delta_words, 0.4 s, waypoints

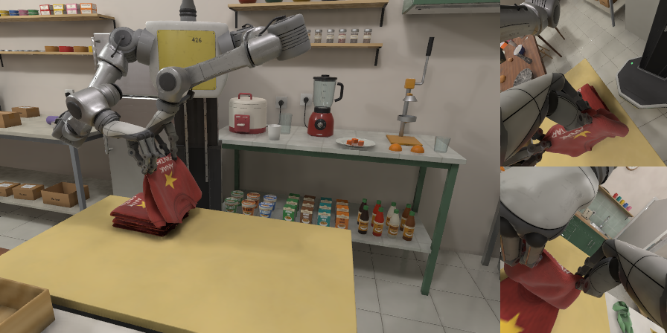R -269 269 805, 29 95 -8, 92 -31 -26, 1, tips 17 39 134, 27 55 136, 5 57 137, -11 51 132. L -245 273 927, 31 95 -9, 91 -32 -26, 1, tips 16 -37 135, 25 -53 135, 6 -55 136, -11 -52 132. Base. Camera 472, 1 31 95, 100 -2 0

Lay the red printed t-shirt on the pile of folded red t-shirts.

R left 24 down 18 away 7 tipnear 1 tipright 5 close 1t504534484i493479490m501488493r500500500 L left 24 down 19 away 7 tipnear 2 tipright 5 close 1t505463483i495520491m500510495r500500500 B500500500
